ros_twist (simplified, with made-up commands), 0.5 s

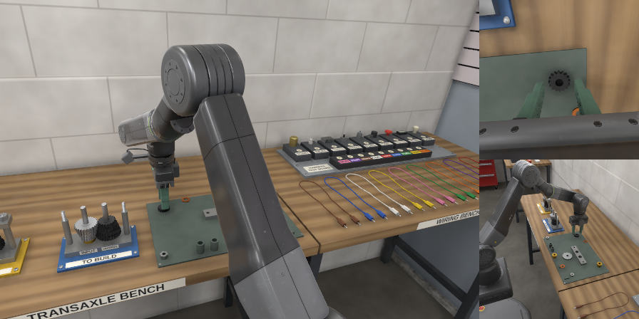R 645 98 34, 0 0 -100, 100 -3 0, 43. Base. Camera -138 215 564, 82 -36 -45, -38 -92 6

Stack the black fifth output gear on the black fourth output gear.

twist: {linear: {x: 0.000, y: 0.001, z: -0.033}, angular: {x: 0.00, y: 0.00, z: 0.00}}
gripper: {position: 0.043}
cmd_vel: {linear: {x: 0.000, y: 0.000}, angular: {z: 0.000}}
